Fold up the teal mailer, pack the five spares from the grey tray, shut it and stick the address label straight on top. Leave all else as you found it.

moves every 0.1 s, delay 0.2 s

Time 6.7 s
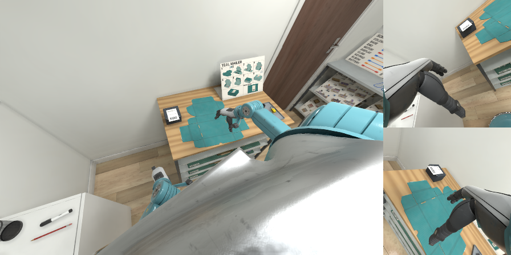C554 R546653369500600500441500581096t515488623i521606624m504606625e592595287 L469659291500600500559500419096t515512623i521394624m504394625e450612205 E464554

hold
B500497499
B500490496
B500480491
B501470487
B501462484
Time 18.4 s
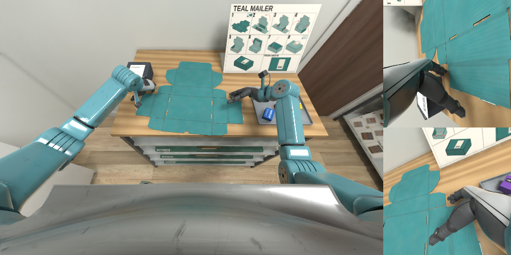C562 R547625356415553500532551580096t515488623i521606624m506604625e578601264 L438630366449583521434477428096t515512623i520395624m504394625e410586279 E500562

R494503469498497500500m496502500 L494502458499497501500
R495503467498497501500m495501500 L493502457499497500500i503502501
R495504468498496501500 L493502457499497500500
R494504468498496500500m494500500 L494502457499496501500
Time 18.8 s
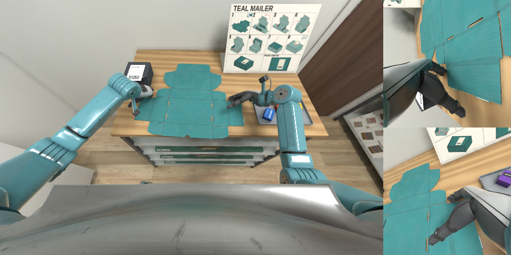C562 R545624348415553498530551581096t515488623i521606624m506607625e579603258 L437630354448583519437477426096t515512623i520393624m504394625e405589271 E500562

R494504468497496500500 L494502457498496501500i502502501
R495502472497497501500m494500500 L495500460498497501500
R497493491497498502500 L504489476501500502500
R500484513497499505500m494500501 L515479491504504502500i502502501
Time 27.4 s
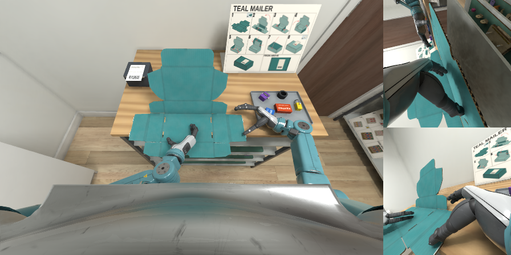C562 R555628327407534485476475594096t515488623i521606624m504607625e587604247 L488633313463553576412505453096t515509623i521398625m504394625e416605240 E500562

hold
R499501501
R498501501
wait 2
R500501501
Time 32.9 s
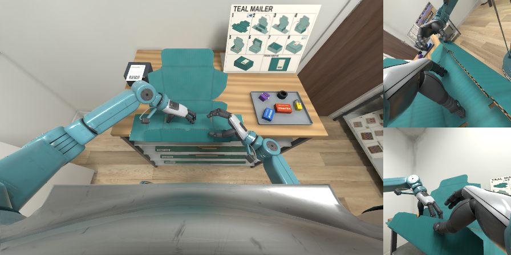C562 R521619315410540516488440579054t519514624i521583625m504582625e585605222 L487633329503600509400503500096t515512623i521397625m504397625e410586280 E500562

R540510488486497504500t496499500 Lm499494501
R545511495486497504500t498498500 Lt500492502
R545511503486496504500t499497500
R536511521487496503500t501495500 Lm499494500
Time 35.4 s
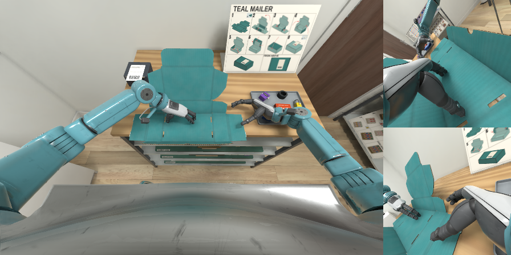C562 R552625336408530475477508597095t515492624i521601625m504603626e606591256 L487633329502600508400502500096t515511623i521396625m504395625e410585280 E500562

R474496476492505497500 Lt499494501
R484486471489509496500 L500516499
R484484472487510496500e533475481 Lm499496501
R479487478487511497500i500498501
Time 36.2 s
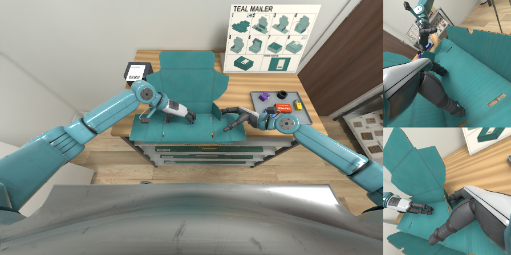C562 R531620322406532485497536593096t516488623i521608624m504606625e618581249 L487633329503600508400503500096t515511623i521396625m504395625e410585280 E500562

R467508517504511500500
R496507505505501500500i501504499
R523504488507491501500
R531502487506491501500
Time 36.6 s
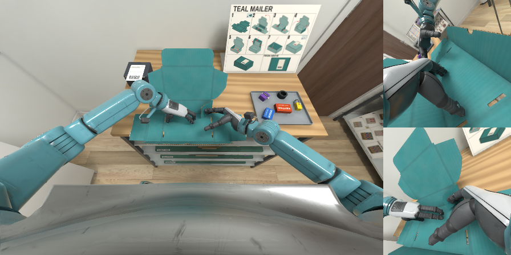C562 R515620325405531500510531594096t516488623i521602625m504606625e605594247 L487633329503600508400503501096t515511623i521396625m504395625e410585280 E500562

R527504495503496499500e526467510
R520504498503497499500e509492492 Lm499497500
R516502496503495500500e499508481
R515502495503495501500e496511479
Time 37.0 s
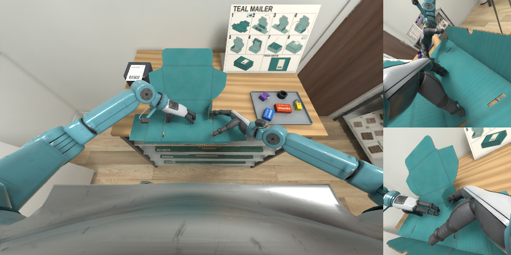C562 R525621320405531493501523597096t516488623i522605624m504606625e618580251 L487633329503600508400503501096t515511623i521396625m504395625e410585280 E500562

R516503500505496501500e492513480 Lm499497501
R522508512511497501500e481524480
R524513524515499501500
R513515535513501500500 Lt498495500
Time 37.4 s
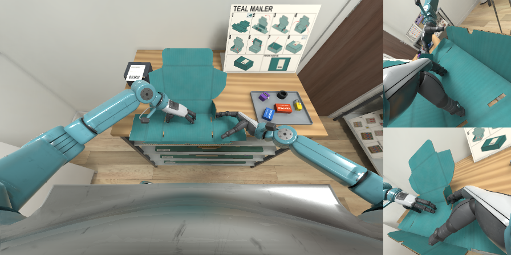C562 R531622318405531489494517598096t516488623i522605624m504606625e617584243 L487633329502600508400502501096t515511623i521396625m504395625e410585280 E500562

R498514542509503499500
R485513543507505499500 Lm499498501
R475511536507506498500 Lt498494501
R464507519508507497500 Lt498493502
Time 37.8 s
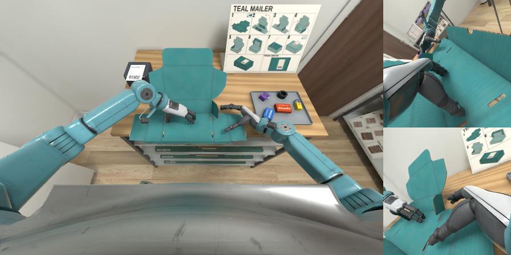C562 R537627332405531495495499600096t516488623i522605624m504606625e604595244 L487633329502600508400502500096t515511623i521396625m504395625e410585280 E500562

R460503502510507497500
R470497489513506498500
R483497485514505498500
R490504487509503499500 Lt498493501m499496501
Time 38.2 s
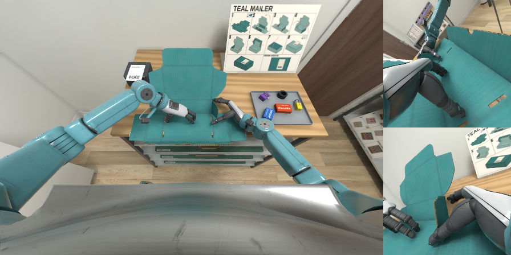C562 R523630340406534508503486599096t516488623i522605624m504606625e591602248 L487633329503600508400503500096t515513622i521396625m504396625e410585280 E500562

R492511490
R494515493
R496516494t496499500i500498501
R497513495500499499500t491498499
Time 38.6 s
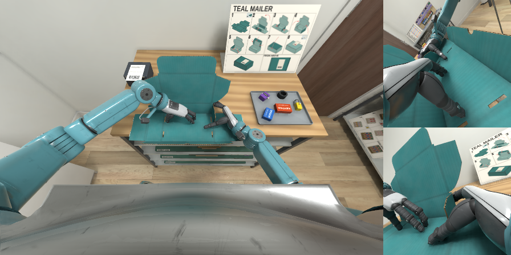C562 R518630336407533518509473596096t519489623i521607624m504606625e582606239 L487633329503600508400503500096t515512623i521396625m504396625e410585280 E500562

R497512496t489497499i500497501
Rt486495498 Lt499494501
Rt485494497 Lm499497500
Rt483493497i499497501
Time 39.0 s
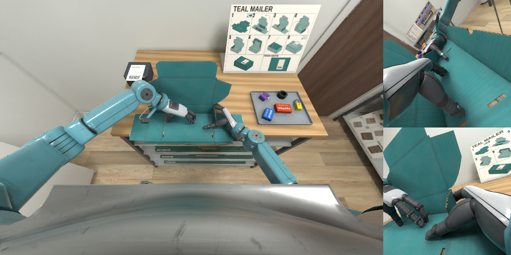C562 R517632335408534517508474596096t525491624i522607624m504606625e582606239 L487633329503600509400503500096t515511623i521396625m504395625e410585280 E500562

Rt481493497
Rt480493496
Rt478492495
Rt476491495 Lm499497501
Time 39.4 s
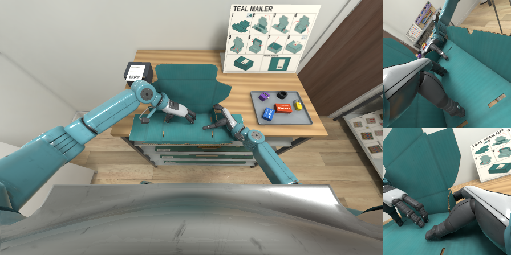C562 R517632335408535516508475597096t525491624i521604625m504606625e583606239 L487633329502600508400502500096t515511623i521396625m504395625e410585280 E500562

Rt475490494i501499501
Rt474489493
Rt472489492
Rt471488492i501501500
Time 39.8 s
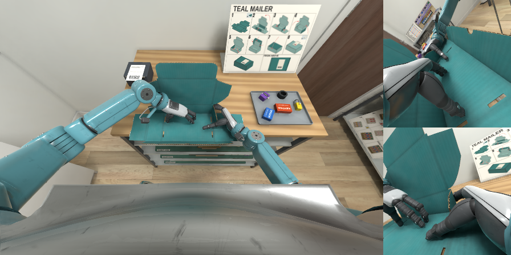C562 R517632335407534516508475597096t524492624i520605624m504606625e583606239 L487633329502600509400502500096t515511623i521396625m504395625e410585280 E500562

Rt469488491
Rt468488490
Rt469487490
Rt469487489i500499500
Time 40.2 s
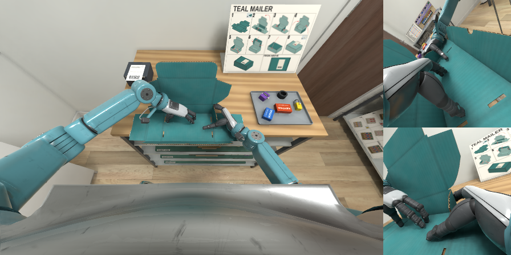C562 R517632335407533516508476597096t522491624i521606624m504606625e583606239 L487633329502600509400502500096t515512622i521396625m504395625e410585280 E500562

Rt468486489 Lm499497501
Rt467487487
Rt466486487
hold
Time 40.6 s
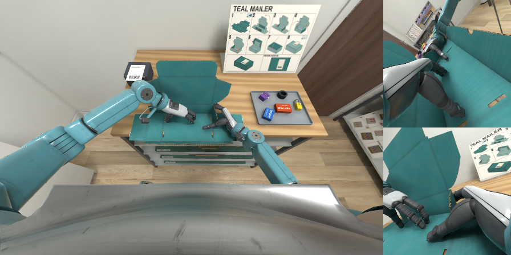C562 R517631335407532516509477597096t521490624i521605624m504606625e582606239 L487633329502600509400502500096t515512622i521396625m504396625e410585280 E500562

Rt466486486
R499513496504499497500t466485486
Rt466485485
Rt466485485
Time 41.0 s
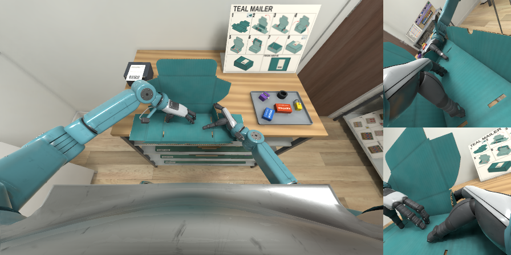C562 R517631335407531517509477597096t520490624i521606624m504606625e582606239 L487633329503600509400503500096t515512622i521396625m504396625e410585280 E500562

Rt466484485 L499515499t500490504i500503501m500500502
Ri500498500 L497499499498499500500t500485503i500509501m500507501
Rt466484485i500497501 L494480499498498500500t500481502i500513500m500512500
Rt466484485i500497501 L487473499496495495500t501487500i500511499m501510499
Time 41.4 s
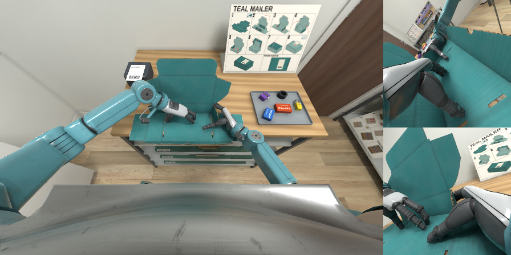C562 R517631335406531517510477597096t520489624i521606624m504606625e582607238 L487633329503600509400503500096t515512622i521396625m504396625e410585280 E500562

L477481498493491490500t500492499i500509499m500509499
Rt465484484i500500501 L470491497490489488500t500497500m500511500
Rt466483485i500501500 L469494496490489488500t500495500i500507500
L468495496491488488500t501488499i500507500m500501500
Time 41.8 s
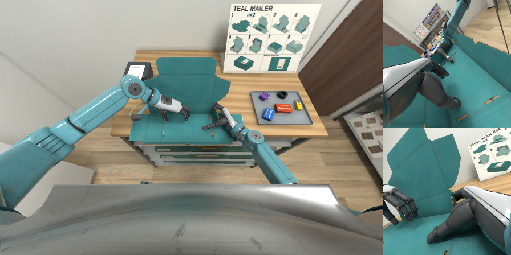C562 R517631335407532517510477597096t520489623i521604624m504606625e582606238 L481625327509600503401510492070t515494624i521411625m504407625e403583277 E500562

Rt466484484i500498500 L467495496491488487500t501500500i500502501m500501500
L467496496490489487500t500497500i500503501m500503500e478494476
Ri500497501 L467497496490489488500t500504500i500499500m500504500
Rt465485485i500496501 L467497496491489488500
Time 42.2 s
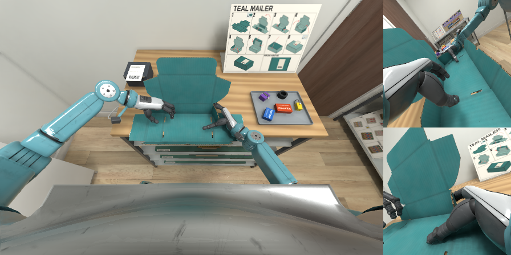C562 R517631335407531517510477597096t520488623i521605624m504606625e582606238 L468621325529596493407526473055t516485624i521418625m504413625e393583266 E500562

Rt465486485i500494502 L467497495491489488500
L467498494491489488500
Rt467486487i500494502 L468499494491489488500
Rt466487487i500495501 L474501491490489487500
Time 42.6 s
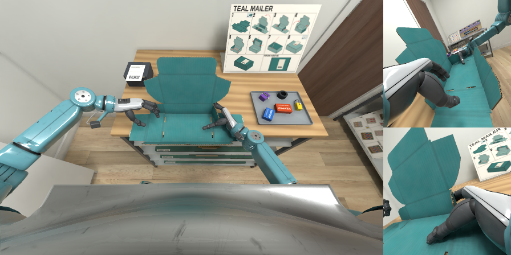C562 R517631335407531517510477597096t520488623i521602625m504606625e582606238 L455619322547587486419537454057t515489624i521417625m504417625e385580255 E500562

Rt467488487 L481503488490489487500
Rt466489488i500495501 L488505487491489488500
Rt467489488i500495501 L493506487491489488500
Rt467489488i500494502 L497507485490489488500
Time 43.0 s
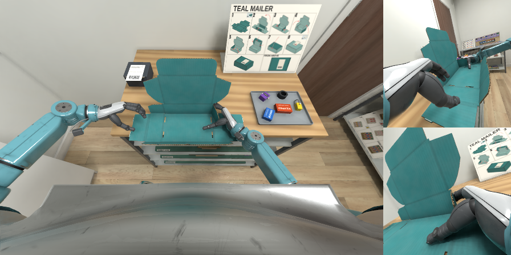C562 R517631335407531517510477597096t520487623i521599626m504606625e582607238 L444619318566574485436543436057t515489624i521417625m504417625e382580245 E500562

Rt468490489 L499508484490488488500
L500508483491488487500
Rt467491489i500494501 L500509482491489487500
Rt467492489i500494501 L501509483491489488500
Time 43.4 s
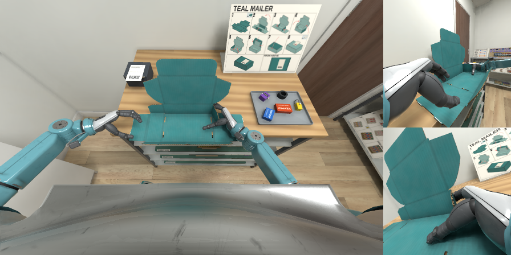C562 R517631335407531517510477597096t520488623i521599626m504606625e582607238 L442621312580559488457543421057t515489624i521417625m504417625e382582234 E500562

Rt466493489 L505510484491490489500e515511473
Rt466493489e492502497 L519512489494493492500e519516482
Rt468492490i500496501 L533514496e518517494
Rt469492490i500497501 L527510501
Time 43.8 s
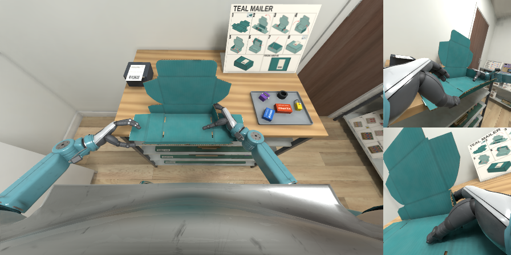C562 R517631335407531517510477597096t521488623i521597626m504606625e582607238 L443624305591542496478538410057t515489624i521417625m504417625e387586222 E500562

Ri500496501 L511504502
Rt470491490i500497500 L502501501
Rt471491491i500497500
Rt472491491 L501500501
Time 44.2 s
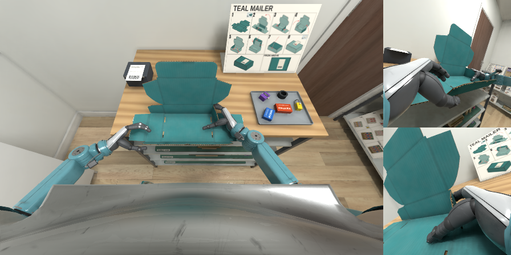C562 R517631334407531517510477597096t520489623i521597626m504606625e583606238 L453627304592539497482537409057t515489624i521417625m504417625e392591221 E500562

Ri500497501 L506497510497501502500
Rt473490491 L513493522493501504500
L518489531489500506500
Rt474490492 L520488532486498507500
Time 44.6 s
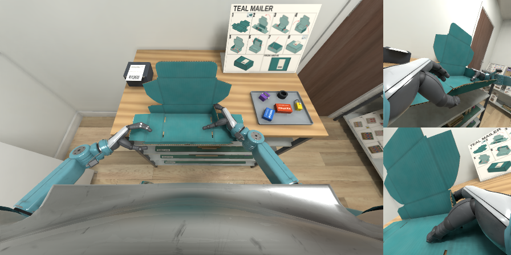C562 R517631334407532517509477597096t521489624i521595626m504606625e583606238 L454627305592540496481535408057t515489624i521417625m504417625e391591223 E500562

Rt475489492i499498501 L524491526485496508500
Rt476489492i499498500 L530496517485495508500t500498500
Rt476489492i499499500 L527500507487495505500t500497501
Rt477489493i500499500 L520503499491496502500e495486523
